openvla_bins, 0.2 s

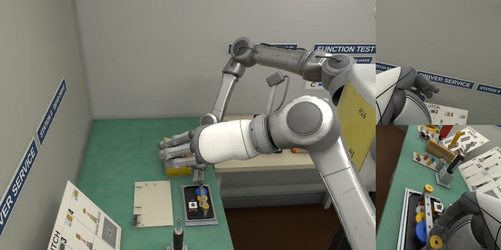R 53 221 1282, -5 84 54, -37 48 -79, 16, tips 16 35 134, 26 67 135, 7 67 135, -11 47 60. L 11 35 626, -35 17 92, 91 -18 38, 104, tips 9 10 133, 25 -112 135, 7 -113 135, -11 -113 131. Camera 1776, 4 -82 -56

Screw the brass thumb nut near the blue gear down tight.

128 128 127 125 195 175 1 128 128 128 128 128 128 128 128 128 128 128 128 128 128 128 128 128 128 255 128 128 128 128 128 128 128 128 128 128 128 128
